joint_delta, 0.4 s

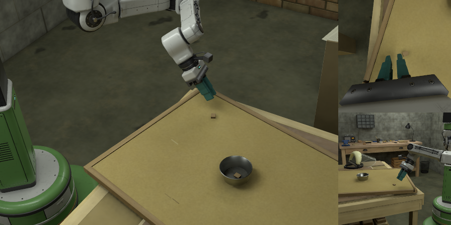R joints -23 81 87 124 -55 -80 110, 698 -292 95, 43 -36 -83, -54 -84 9, 17. Torso joints 417. Camera 352 -1715 1258, 10 76 -64, 98 -20 -8

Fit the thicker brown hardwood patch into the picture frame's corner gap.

R597518468329334431540521
